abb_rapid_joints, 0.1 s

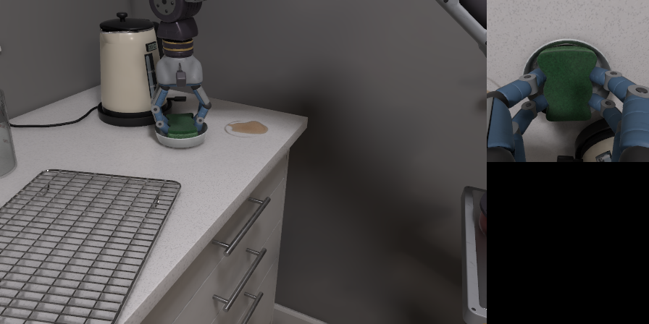R joints 0 45 75 0 59 -37, 957 5 40, 1 0 -100, 80 60 1, 47, tips 18 -31 147, 18 32 147, -18 32 147, -18 -32 147. Torso joints 410. Camera 505 680 395, 36 -80 -49, -91 -42 3
MoveAbsJ [-0.4,45.4,75.4,-0.1,58.8,-36.8], vmax, fine, tool0;
g_MoveTo 47.0;
Set_thumb [18.4,-31.1,147.2];
Set_index [18.4,31.9,147.0];
Set_middle [-18.4,32.0,147.3];
Set_ring [-18.4,-31.7,147.0];
Set_torso [410.3];

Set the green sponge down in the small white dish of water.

MoveAbsJ [-0.4,45.5,75.4,-0.1,58.6,-36.8], vmax, fine, tool0;
g_MoveTo 31.5;
Set_thumb [18.4,-27.7,146.0];
Set_index [18.4,26.8,146.8];
Set_middle [-18.4,27.1,145.9];
Set_ring [-18.4,-27.7,146.3];
